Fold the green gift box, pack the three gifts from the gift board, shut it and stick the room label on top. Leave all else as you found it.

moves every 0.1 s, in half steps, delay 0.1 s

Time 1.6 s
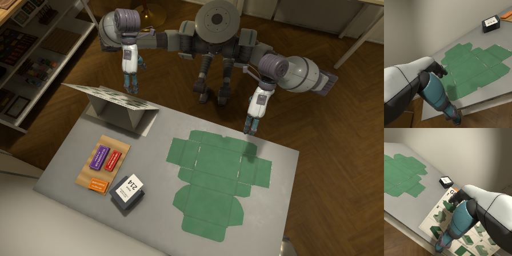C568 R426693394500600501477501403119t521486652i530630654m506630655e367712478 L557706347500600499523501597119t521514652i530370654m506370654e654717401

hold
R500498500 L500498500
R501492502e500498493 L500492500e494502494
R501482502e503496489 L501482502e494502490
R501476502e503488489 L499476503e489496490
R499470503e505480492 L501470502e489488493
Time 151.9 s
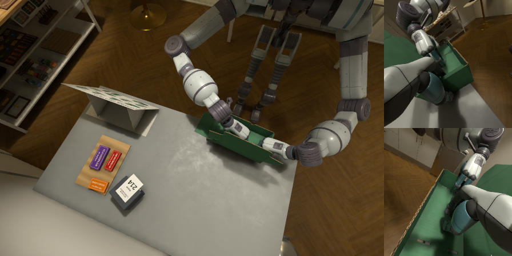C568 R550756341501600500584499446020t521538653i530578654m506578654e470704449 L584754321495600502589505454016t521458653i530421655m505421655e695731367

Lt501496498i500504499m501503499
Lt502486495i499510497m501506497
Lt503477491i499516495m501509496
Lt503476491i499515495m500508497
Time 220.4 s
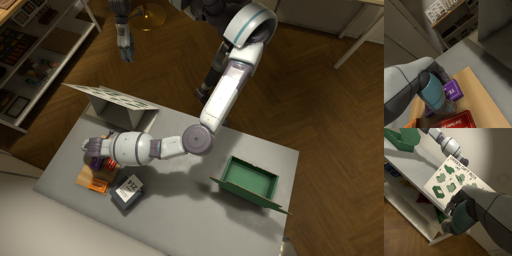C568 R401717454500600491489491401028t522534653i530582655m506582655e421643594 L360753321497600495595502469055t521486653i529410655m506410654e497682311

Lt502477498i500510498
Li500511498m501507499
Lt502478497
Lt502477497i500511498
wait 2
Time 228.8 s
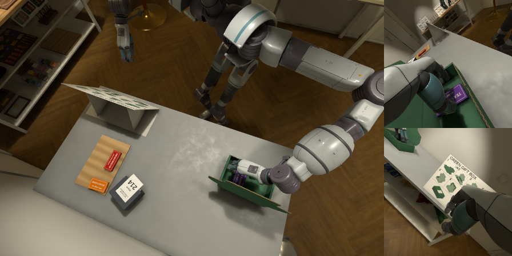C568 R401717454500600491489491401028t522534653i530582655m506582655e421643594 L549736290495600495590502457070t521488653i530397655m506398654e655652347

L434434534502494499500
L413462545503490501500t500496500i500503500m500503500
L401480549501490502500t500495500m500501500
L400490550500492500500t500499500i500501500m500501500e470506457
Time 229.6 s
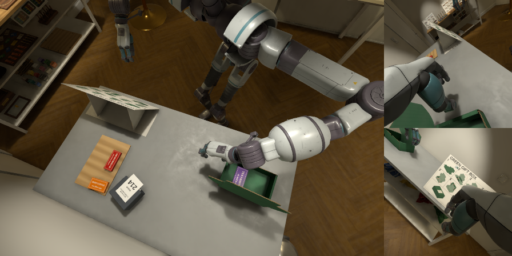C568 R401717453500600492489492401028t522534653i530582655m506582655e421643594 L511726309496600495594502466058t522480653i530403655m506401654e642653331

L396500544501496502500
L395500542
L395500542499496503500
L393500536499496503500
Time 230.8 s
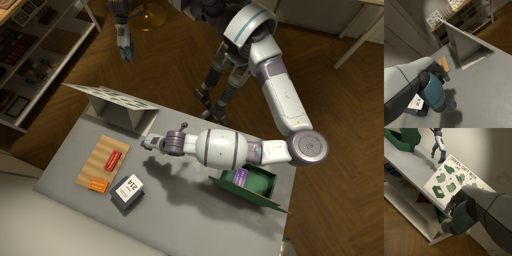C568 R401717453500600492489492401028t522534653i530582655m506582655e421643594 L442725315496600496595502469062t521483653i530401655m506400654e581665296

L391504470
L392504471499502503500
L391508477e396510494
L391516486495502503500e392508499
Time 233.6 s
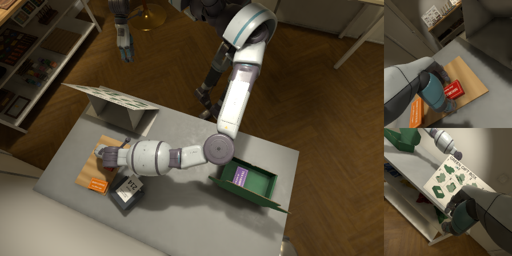C568 R401717453500600491489491401028t522534653i530582655m506582655e421643594 L380753313495600496593503462062t521483653i530401655m506400654e517683302

hold
Lt501496500i500504500m500503500
L499510498t501495500i500505500m500505500
Li500505500m500505500
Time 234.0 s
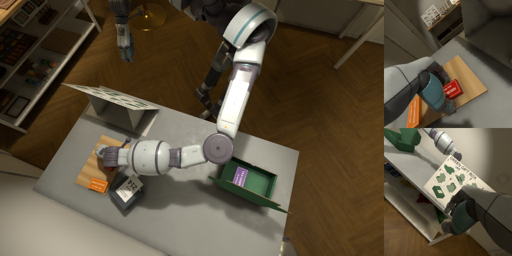C568 R401717454500600491489491401028t522534653i530582655m506582655e421643594 L380753313496600495593502462059t521483653i530404655m506403654e517683302

Li500505500m500505500
Li500505500m500505500
Lt501495500i500505500m500505500
Li500505500m500505500
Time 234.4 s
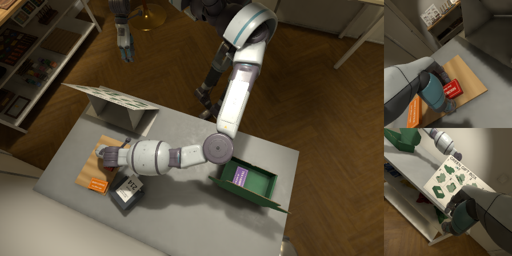C568 R401717454500600491489491401028t522534653i530582655m506582655e421643594 L380753313496600495593501462052t521482653i530410655m506410654e517683303

Lt501494500i500505500m500505500
Li500506500m500505500
Lt501493500i500506500m500505500
Li500506500m500505500
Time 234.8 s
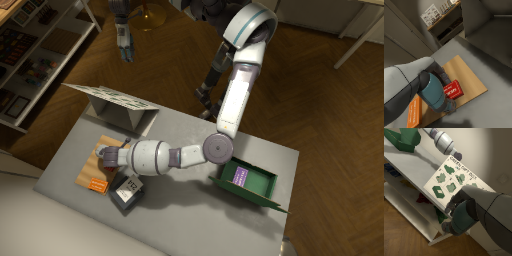C568 R401717454500600491489491401028t522534653i530582655m506582655e421643594 L380753313496600495593502462046t521482653i530416655m506416655e517683303

Lt501494500i500503500m500501500
Lt501487499i500506498m500502499
Lt502479497i500510497m500504498
Lt502477496i500511496m500505498
Lt502476496i500513496m500506498
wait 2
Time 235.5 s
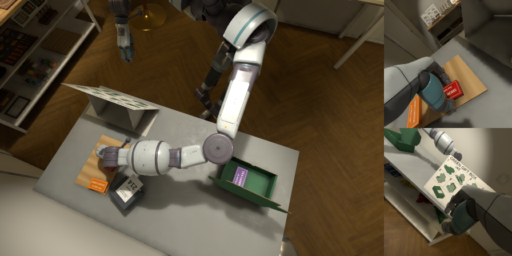C568 R401717454500600491489491401028t522534653i530582655m506582655e421643594 L380753313496600495593501462043t521481653i530418654m506417654e517683302

L499464498e507478491
L500420500e511458487
L508388498e520446483
L524392497e529450483
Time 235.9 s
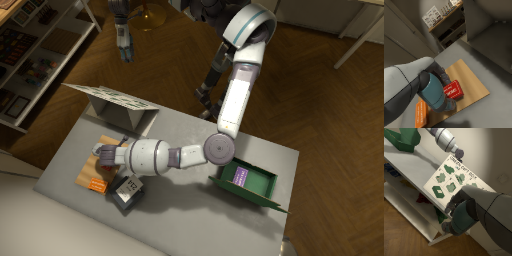C568 R401717453500600491489491401028t522534653i530582655m506582655e421643594 L380739313496600495593502462042t521480653i530418654m506417654e518676300

L553412492500498500500e555460479
L579438488502496499500e579468476
L597464484502496499500e598476477
L607482485502496499500
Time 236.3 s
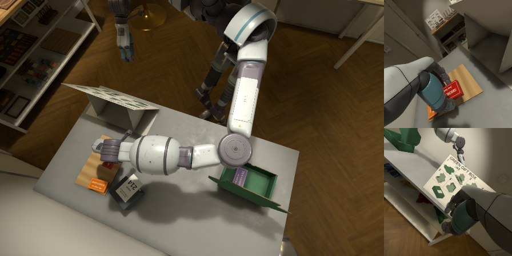C568 R401717453500600491489491401028t522534653i530582655m506582655e421643594 L395725311495600495593503465042t521480653i530418654m506417654e534668295

L610490490502496499500
L610492497502496499500
L611496506e610488497
L611498515502498499500
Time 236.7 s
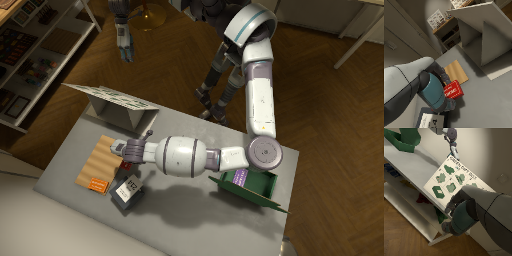C568 R401717453500600491489491401028t522534653i530582655m506582655e421643594 L418723310495600495594503467042t521480653i530418654m506417654e558667293

L609498523
L607500527501498497500
L608500529501498497500
L608502529e607484523
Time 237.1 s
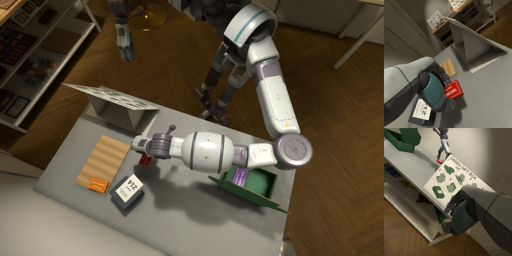C568 R401717453500600491489491401028t522534653i530582655m506582655e421643594 L441723315495600495595503469042t521480653i530418654m506417654e580665296

L606502530502498499500e605482528
L606500530e604482534
L609502526
L611502518501498497500
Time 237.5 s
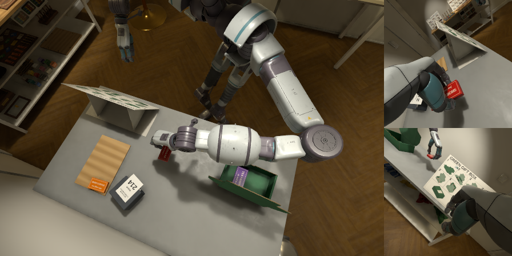C568 R401717453500600491489491401028t522534653i530582655m506582655e421643594 L463723321495600495595503469042t521480653i530418654m506417654e603662303

L611502506501500497500
L610502493
L607504480502502499500
L607506473502504499500
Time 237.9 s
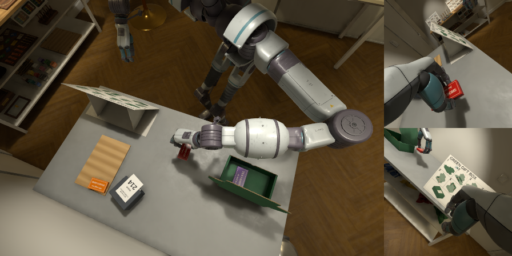C568 R401717453500600491489491401028t522534653i530582655m506582655e421643594 L486724320495600494595503469042t521480653i530418654m506417654e625657316

L606506467
L605506465501504497500
L604506464501504497500e569482568
L606506463502504499500e563488570
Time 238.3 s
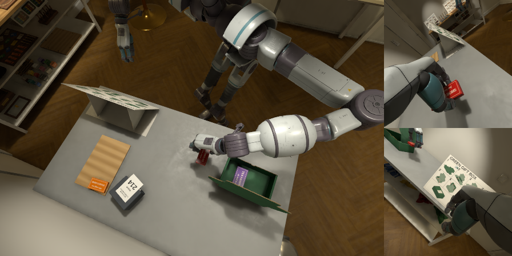C568 R401717453500600491489491401028t522534653i530582655m506582655e421643594 L508725313495600495594503466042t521480653i530418654m506417654e642652331

L605506461e561490571
L605506461501504497500e550490564
L602506456499504498500e542494559
L600510452499504498500e531498549
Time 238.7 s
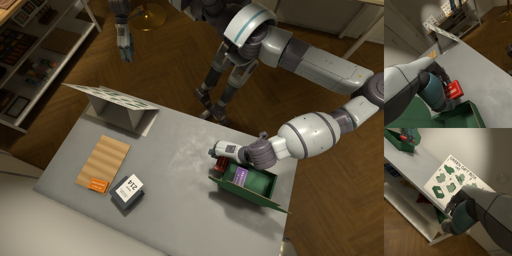C568 R401717453500600491489491401028t522534653i530582655m506582655e421643594 L530726305495600495593503464042t521480653i530418654m506417654e654650345

L597510447501504497500e526500540
L597510444501506497500e522500533
L596510443e516502527
L596510443499504498500e514502524
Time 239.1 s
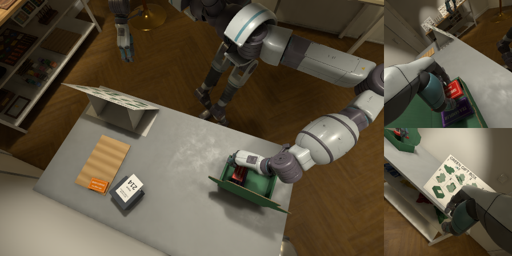C568 R401717453500600491489491401028t522534653i530582655m506582655e421643594 L551728293494600496592503461042t521480653i530418654m506417654e659651353

L596512445501506497500e509504515
L589508447
L557508466499502498500
L520504486
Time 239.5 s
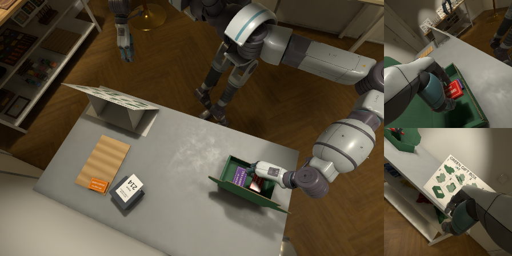C568 R401717453500600491489491401028t522534653i530582655m506582655e421643594 L568730284494600496591504458042t521480653i530418654m506417654e660652356

L501500497
hold
hold
hold
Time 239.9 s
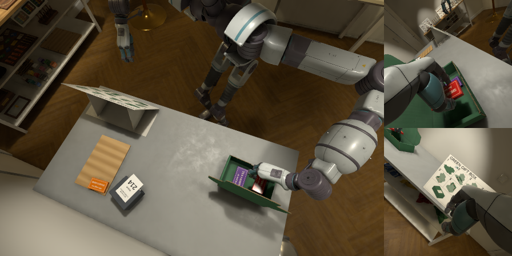C568 R401717453500600491489491401028t522534653i530582655m506582655e421643594 L568730283495600495591503458042t521480653i530418654m506417654e660651356

hold
L502500499
hold
Lt503477496i499513497m501507498
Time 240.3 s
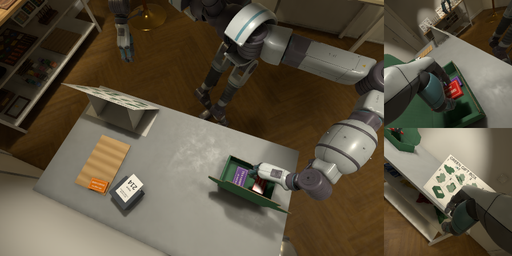C568 R401717453500600491489491401028t522534653i530582655m506582655e421643594 L568730283495600495591503458042t521480653i530418654m506417654e660651356

hold
hold
L498530485
L495560473
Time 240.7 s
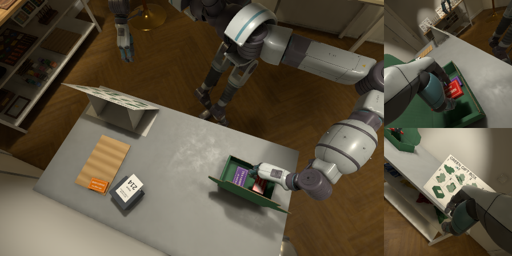C568 R401717454500600491489491401028t522534653i530582655m506582655e421643594 L568732282495600495591503458042t521480653i530417655m506417654e660652354

L496580477
L499582491
L503570501
L502550503
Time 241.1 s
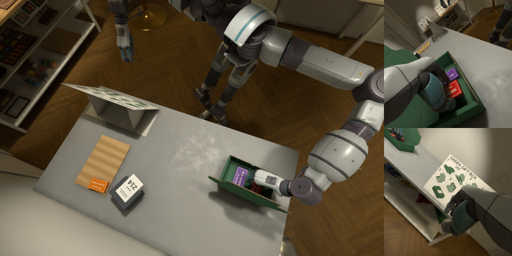C568 R401717453500600492489492401028t522534653i530582655m506582655e421643594 L568748279495600496591503458042t521480653i530417655m506417654e656653348

L501536502
L500530500t501483498i500510498m500505499e496510493
L500518500t500494499i500504499m500502499
L500506500t500501500i500500499m500500499
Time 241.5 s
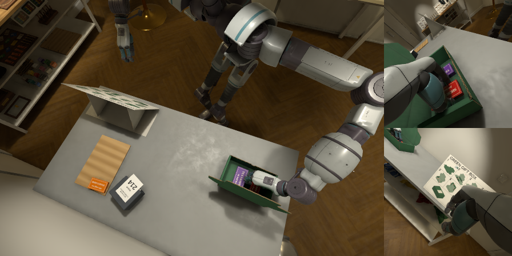C568 R401717453500600491489491401028t522534653i530582655m506582655e421643594 L567755279495600495591503458043t521480653i530417655m506416655e655655347

Li500499500m500499500
Lt500501500m500499500
Li500499500m500499500
Lt500503500i500497500m500497500
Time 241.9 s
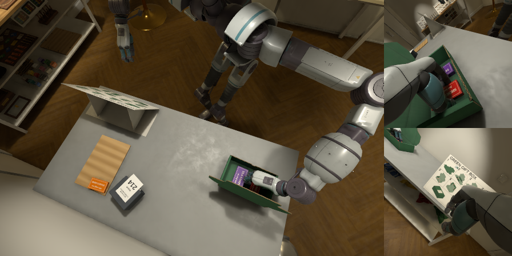C568 R401717454500600491489491401028t522534653i530582655m506582655e421643594 L568755279495600495591502458047t521482653i530415655m506415655e655655347

Lt500506500i500491500m500491500
Lt500508500i500487500m500486500
Lm500489500
Lt501504500m500495500
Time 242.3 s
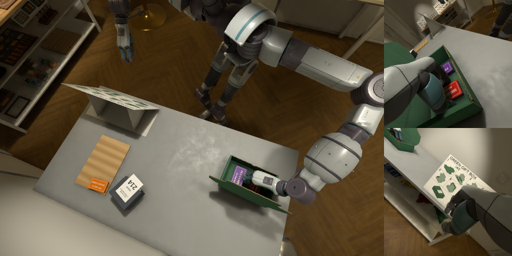C568 R401717453500600491489491401028t522534653i530582655m506582655e421643594 L568755279495600495591502458066t521489653i530403655m506402655e655655347

Li500499500
Lt501501500
Lt500499500
Lm500501500
Lt500498500
hold
L500492500t500498500
L500454500
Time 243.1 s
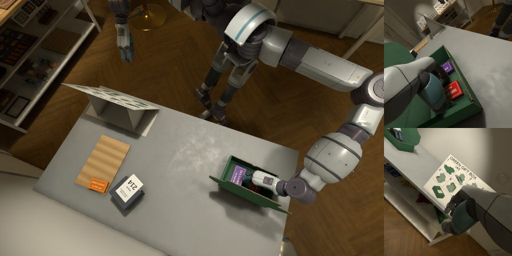C568 R401717453500600491489491401028t522534653i530582655m506582655e421643594 L568754279495600495591502458066t522488653i530402655m506402655e655655347

L498412501t500498500
L488392507t500498500
L473398516t500497500e511494519
L444422531502498499500
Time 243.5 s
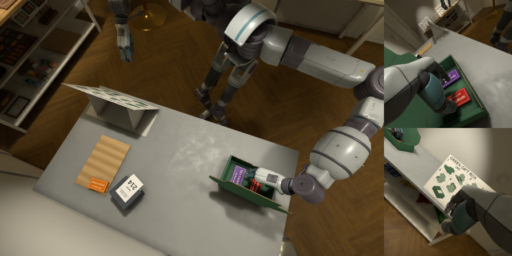C568 R401717454500600491489491401028t522534653i530582655m506582655e421643594 L565734281495600495591502458064t522486653i530402655m506402655e658652352

L421450543t500501500i500497500m500496500
L405474552503496501500t500503500i500495500m500495500
L403488556501496502500t500502500
L404494557501496502500e486502476
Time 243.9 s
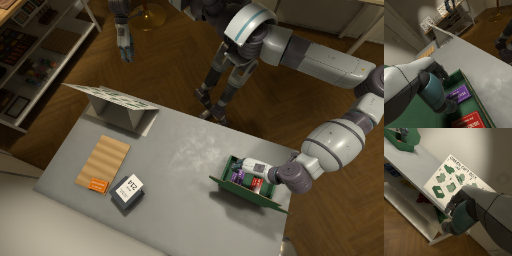C568 R401717453500600492489492401028t522534653i530582655m506582655e421643593 L547727291496600495592502461069t522487653i530397655m506398654e656650349

L402494558501496502500e478506467
L400496555501494502500e471504459
L398496552e464504452
L399498549501496502500e458506446
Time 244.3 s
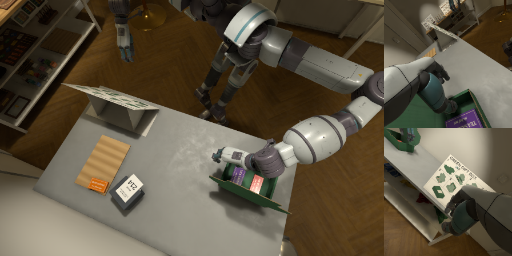C568 R401717453500600491489492401028t522534653i530582655m506582655e421643594 L526726303496600496593502464070t522487653i530397655m506397654e650651340

L398498547501496502500e454510442
L396498544499496503500e447514438
L396502544498496501500
L396500544498496501500
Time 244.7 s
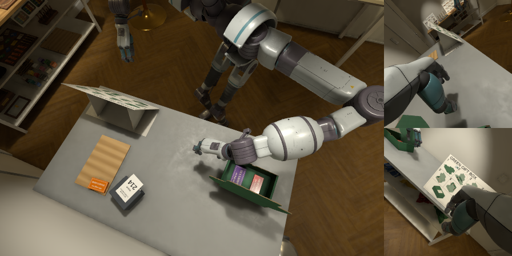C568 R401717453500600492489492401028t522534653i530582655m506582655e421643594 L504726312496600495594502467070t522487653i530397655m506397654e639654327

L396500544501496502500
L393500536501496502500
L392500525499496503500
L391502504499490503500
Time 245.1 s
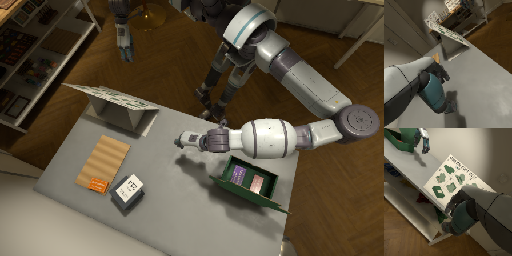C568 R401717453500600492489492401028t522534653i530582655m506582655e421643594 L482725320497600495595502470070t522487653i530397655m506397654e620659312

L392502483499484503500e404516445
L397500459498480501500
L402500442498480501500
L406504435500480500500
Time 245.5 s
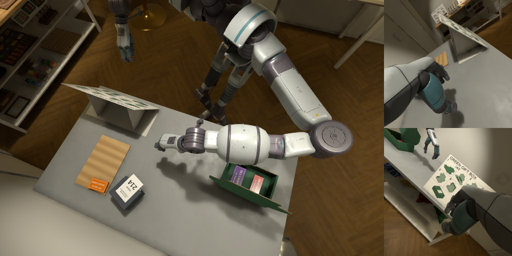C568 R401717454500600492489492401028t522534653i530582655m506582655e421643594 L460725313497600495598502482070t522487653i530397655m506397654e600662302

L408502431498478501500
L408500431497478502500e417508475
L408500431497478502500e412504478
L406500433498478501500e412506481
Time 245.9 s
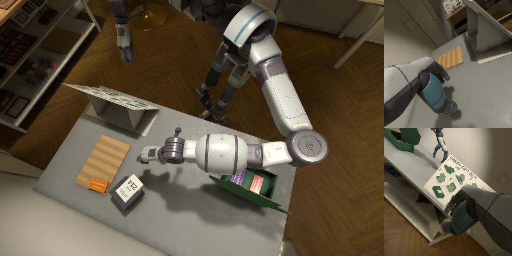C568 R401717453500600492489492401028t522534653i530582655m506582655e421643594 L440725299498600495600502498070t522487653i530397655m506397654e582664296

L407504434498478501500e409510484
L405506438497478502500e407510488
L405506447497476502500e409508492
L415508460495470503500e418508495
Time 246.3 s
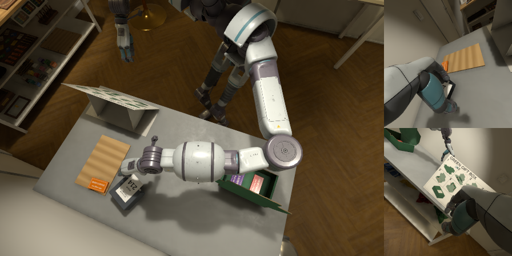C568 R401717453500600492489492401028t522534653i530582655m506582655e421643594 L420726287499600495599502514070t522487653i530397655m506397654e562666294

L430510472493464504500e432510499
L438512481494462506500e438512502
L438514486494462506500e433514505
L435516488493460504500e425516507
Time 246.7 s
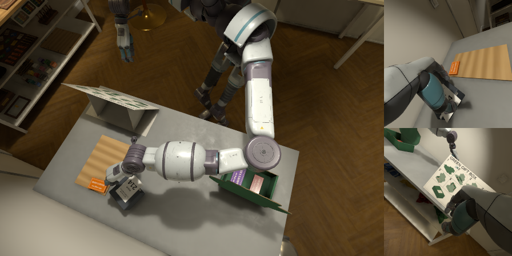C568 R401717454500600492489492401028t522534653i530582655m506582655e421643594 L406728283497600492592506539070t522487653i530397655m506397654e547669294

L433518489493460504500e422518509
L434520491493462504500e419518513
L434516491491462505500e417516517
L434514491491460505500
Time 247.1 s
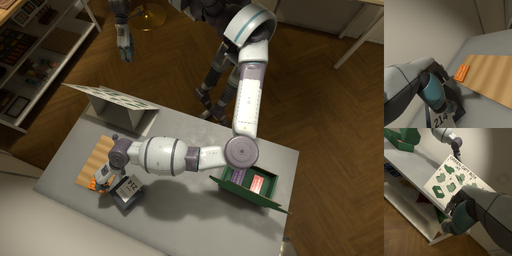C568 R401717453500600492489492401028t522534653i530582655m506582655e421643594 L391731281496599488577510563070t522487653i530397655m506397654e530672297

L435520492493460504500
L434516491493460504500
L434518491493462504500
L434516491493462504500e402510542
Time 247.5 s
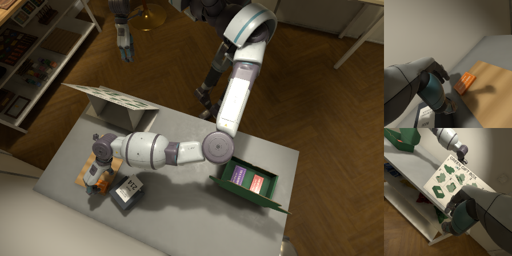C568 R401717453500600492489492401028t522534653i530582655m506582655e421643594 L377734280497599484556515582070t522487653i530397655m506397654e511676303

L434516491493460504500e395506551
L434514491493460504500
L439516492495464503500
L462512495496476500500
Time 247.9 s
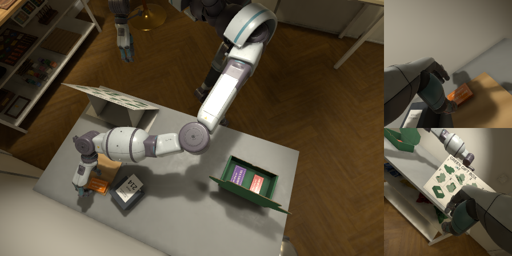C568 R401717454500600492489492401028t522534653i530582655m506582655e421643594 L364737278498598482531518593070t522487653i530397655m506397654e489678315

L486504497496490500500
hold
hold
hold
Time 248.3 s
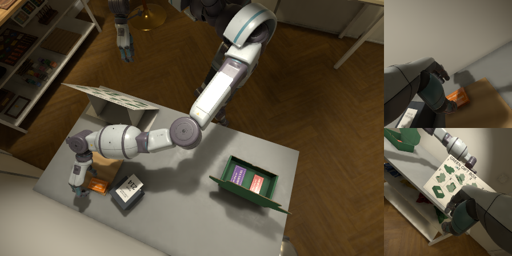C568 R401717453500600491489491401028t522534653i530582655m506582655e421643594 L362738278499598480526520594070t522487653i530397655m506397654e486679317

hold
hold
L500502500
L500502500
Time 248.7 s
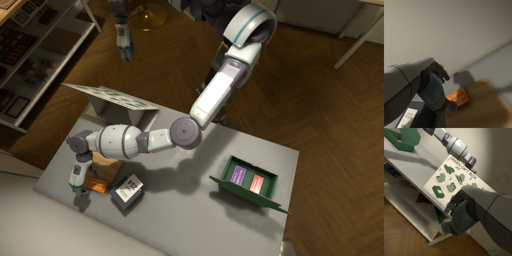C568 R401717454500600491489491401028t522534653i530582655m506582655e421643594 L362738278499598480527520594070t522487653i530397655m506397654e486679317

hold
hold
hold
L497520495511498496500
L497540490523496491500
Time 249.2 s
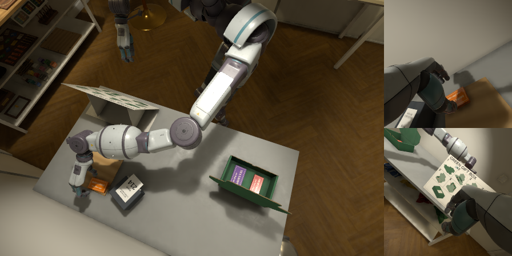C568 R401717453500600491489491401028t522534653i530582655m506582655e421643594 L362738278499598480527519594070t522487653i530397655m506397654e485679318

L496552493524494493500
L497552495518496494500
L499550498510498497500e482514517
L500544500
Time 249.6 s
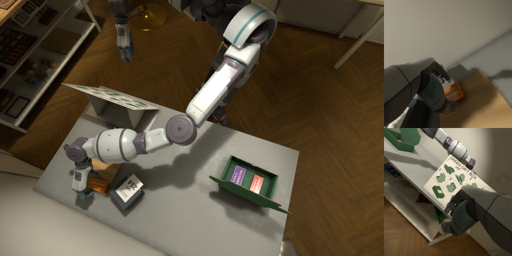C568 R401717453500600492489492401028t522534653i530582655m506582655e421643594 L361749277505600496524502597070t522487653i530397655m506397654e479683324

L501526502
hold
Lt500496500i500503500m500503500
L499512498t500494500i500504500m500505500
